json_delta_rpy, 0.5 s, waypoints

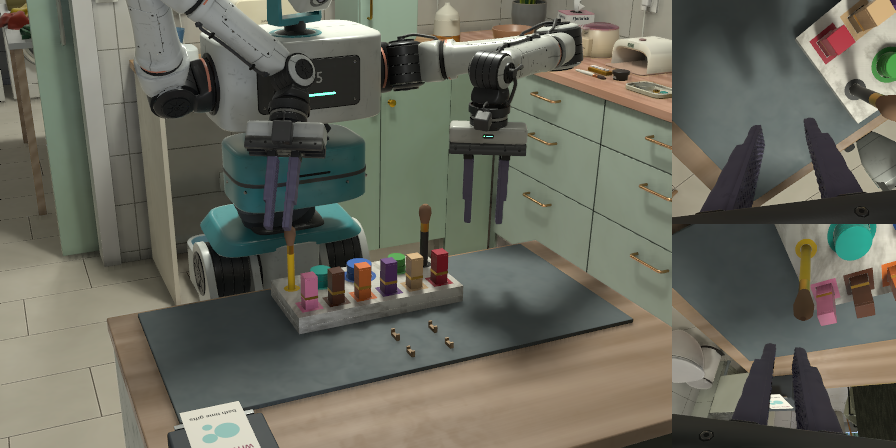R 400 -155 177, 52 -31 -80, 51 86 0, 18. L 411 224 132, 0 0 -100, -50 -86 0, 43. Base. Camera 1631 -549 698, -86 35 -38, 38 93 -1

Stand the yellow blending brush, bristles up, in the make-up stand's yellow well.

{"right": {"position": {"x": 3.8, "y": -2.0, "z": -11.0}, "rotation": {"roll": 0.0, "pitch": -0.3, "yaw": 0.1}}, "left": {"position": {"x": -0.4, "y": 0.1, "z": -0.6}, "rotation": {"roll": -0.2, "pitch": -0.2, "yaw": 0.1}}, "base": {"forward": -0.1, "left": 0.0, "turn_left": 0.0}}
